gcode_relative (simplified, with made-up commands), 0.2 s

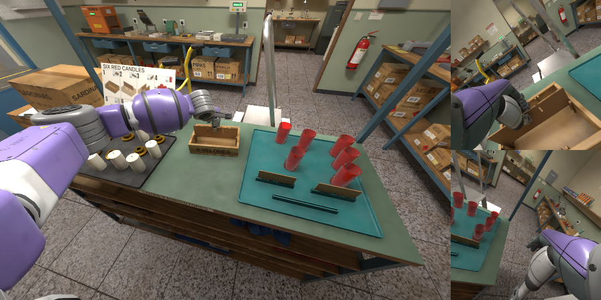R 351 -447 308, 0 0 -100, 97 -26 0, 96, tips 15 -12 123, 21 106 124, 4 106 125, -13 107 122. L 628 239 96, 10 3 -99, -97 -22 -11, 0, tips 15 -41 124, 23 -53 125, 5 -53 125, -10 -43 56. Base. Camera 140 26 507, 66 23 -72, 32 -95 0

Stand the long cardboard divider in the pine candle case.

T2 G91 G1 X-0.6 Y0.4 Z-3.8 A-0.2 B-0.1 C0.0 S0.0
